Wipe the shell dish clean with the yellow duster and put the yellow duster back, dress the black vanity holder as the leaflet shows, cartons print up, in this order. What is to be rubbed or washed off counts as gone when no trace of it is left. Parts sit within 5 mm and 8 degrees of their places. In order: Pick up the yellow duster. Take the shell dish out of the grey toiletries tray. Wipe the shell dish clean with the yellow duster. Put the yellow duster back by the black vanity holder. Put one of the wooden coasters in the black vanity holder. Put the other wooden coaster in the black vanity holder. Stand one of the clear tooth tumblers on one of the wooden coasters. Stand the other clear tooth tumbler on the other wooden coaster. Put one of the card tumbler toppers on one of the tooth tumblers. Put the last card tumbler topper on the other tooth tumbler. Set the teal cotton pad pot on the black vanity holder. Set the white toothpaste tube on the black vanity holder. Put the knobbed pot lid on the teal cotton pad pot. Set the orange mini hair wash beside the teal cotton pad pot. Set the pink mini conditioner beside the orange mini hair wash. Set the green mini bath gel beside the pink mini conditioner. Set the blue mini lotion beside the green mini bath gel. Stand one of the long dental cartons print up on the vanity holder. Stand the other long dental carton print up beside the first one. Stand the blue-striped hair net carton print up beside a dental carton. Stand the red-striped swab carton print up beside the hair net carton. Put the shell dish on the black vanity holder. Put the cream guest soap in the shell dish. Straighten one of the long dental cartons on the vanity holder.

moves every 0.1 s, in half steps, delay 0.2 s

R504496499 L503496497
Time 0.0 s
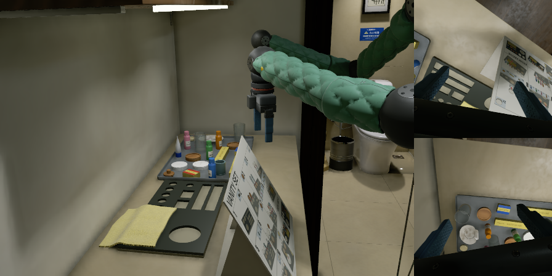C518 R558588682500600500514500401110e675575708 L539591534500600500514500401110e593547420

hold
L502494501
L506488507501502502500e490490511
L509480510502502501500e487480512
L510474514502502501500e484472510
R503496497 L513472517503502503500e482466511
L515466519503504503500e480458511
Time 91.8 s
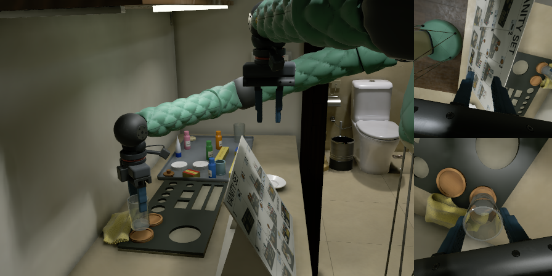C518 R448627495500600500550500413056e534568589 L532561467500600500402501521030e553497343

R503506503
R503506503
R503508501
R503508501
R503506501
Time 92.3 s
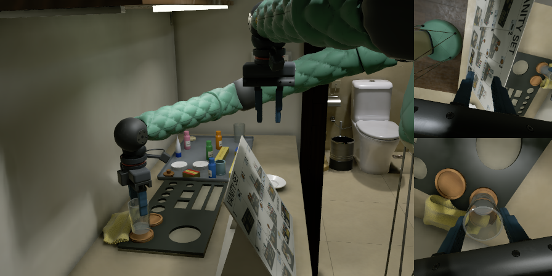C518 R448630495500600501550500413056e534569589 L532561467501600500402501521030e553497343

R503506501
R503504501
R503502501
R503500501
R503502501
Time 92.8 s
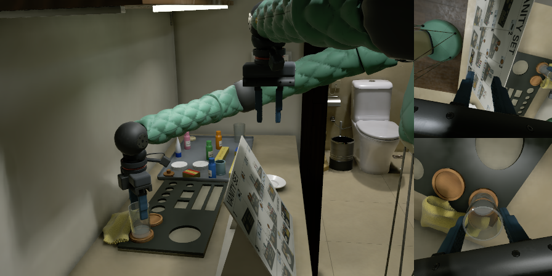C518 R448632495500600500550500413056e535570589 L532561467501600500402501521030e553497343

R503502501
R503502501
R503502501
hold
R503502501
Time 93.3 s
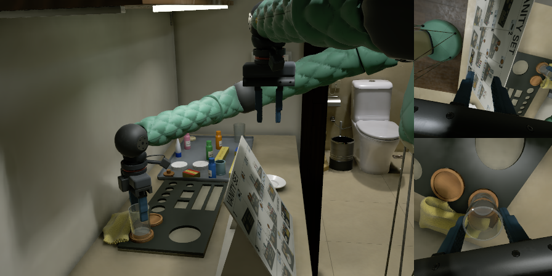C518 R448634495500600500550500413056e535571588 L532561467500600500402501521030e553497343

hold
R503496501
hold
hold
hold
hold
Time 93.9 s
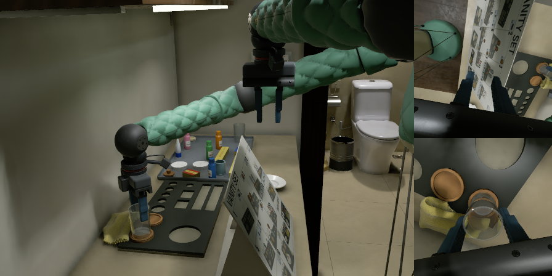C518 R448634495500600500550500413056e535571588 L532561467501600500402501521030e553498343

hold
R503498501500500500513
hold
L503498501
hold
R503494501
R503482501
R503468503
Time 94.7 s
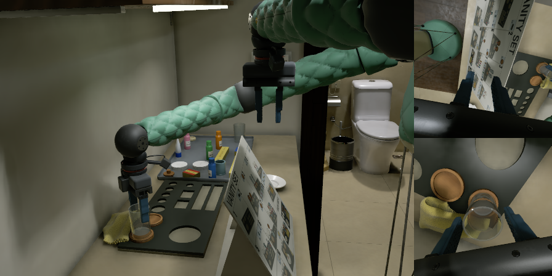C518 R448634495500600500550500413069e535571588 L532561467500600500402501521030e553497343

R507446512
R514430525
R526444552
R536468578e524488564
R540486596500502500500
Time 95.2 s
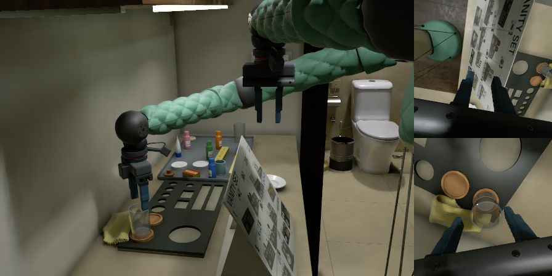C518 R450622499500600500550500414069e536567596 L532561466501600500402501521030e553497343

R541494598
R544500599
R543498597499502498503
R544498595e547494568
R542496595e546488566
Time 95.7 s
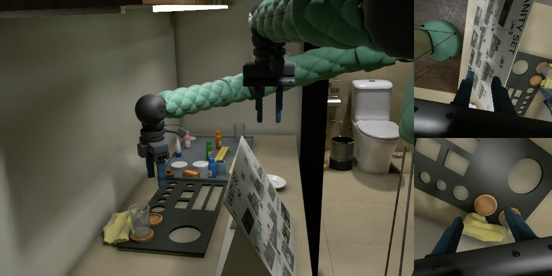C518 R459619522499600500550501413069e546565616 L533561467500600500402501521030e553498343

R542496595
R543498593
R545496596
R541496593500502500500
R541496593
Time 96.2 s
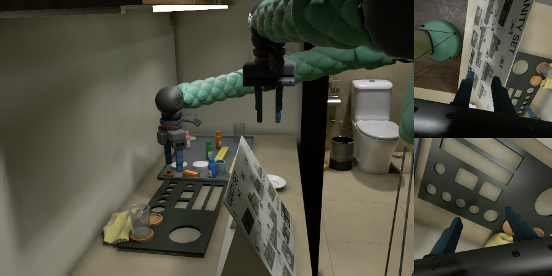C518 R470620549500600500549500413072e562562637 L532561467501600500402501521030e553498343

R543496593e555480550
R543494593e556478547
R542496595500502500503e557478545
R544498595
R544496595
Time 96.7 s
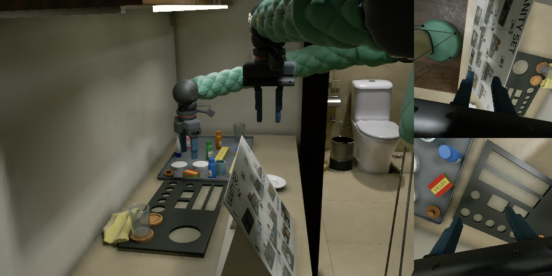C518 R481619576500600500548500412072e581556655 L532561467500600500402501521030e553498343

R542496595
R541496593
R543496591502502499500
R543496593
R544496595
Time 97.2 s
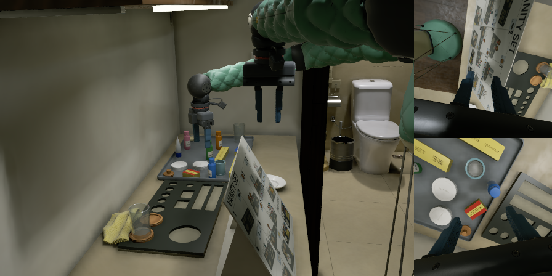C518 R492619603500600500547500412075e601549668 L533561467500600500402501521030e554498343

R541494593
R541496593500502500500
R543496591500502500503
R543496591
R543496593
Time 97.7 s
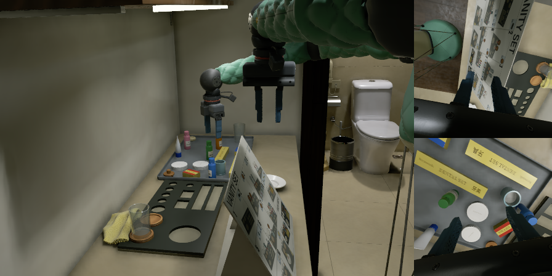C518 R504619629500600500546500411075e620539676 L533561467500600500402501521030e554498343

R541494593
R543496597500502500500
R544496595
R544496595
R544496595
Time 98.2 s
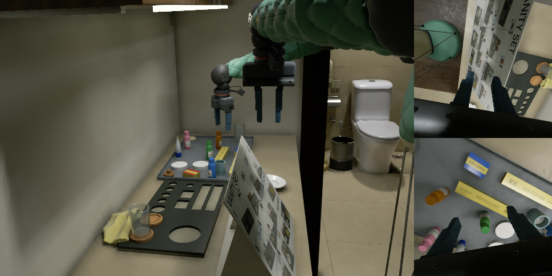C518 R515619656500600500545500411078e635529680 L533561467500600500402501521030e554498343

R541494593500502500500
R541494593
R543496591502500499503
R543496593
R541500587500502500500
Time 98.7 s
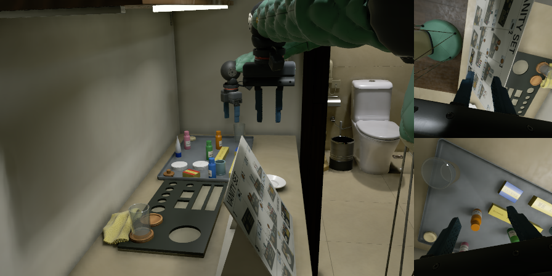C518 R526619682500600499544499410078e646521681 L533561467500600500402501521030e554498343

R534520573
R524540553
R514542525
R506530504
R501514497
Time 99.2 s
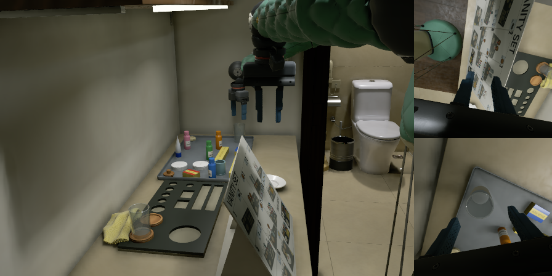C518 R535624704500600499544499410081e649518681 L533561467500600500402501521030e554498342

hold
hold
hold
hold
hold
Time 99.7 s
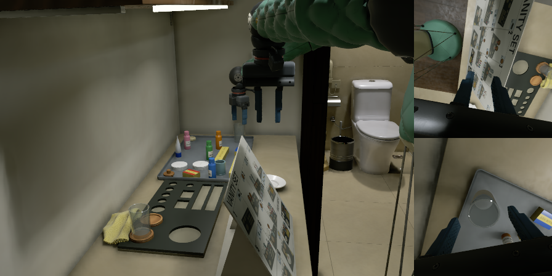C518 R535629705500600500544500410081e648519681 L532561467501600500402501521030e554498342

R500496496
hold
hold
hold
R503506497501500502497
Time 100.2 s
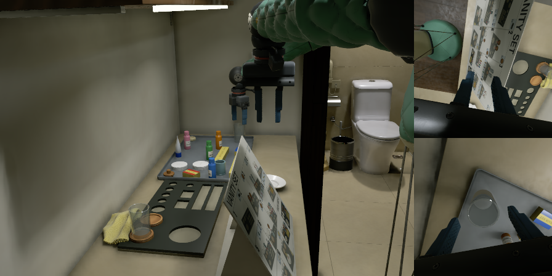C518 R535629705500600500544500410081e648519681 L532561467501600500402501521030e554498342

R502516495501500502492
R502528495
R503532497500500500492
R504526499
R502514499
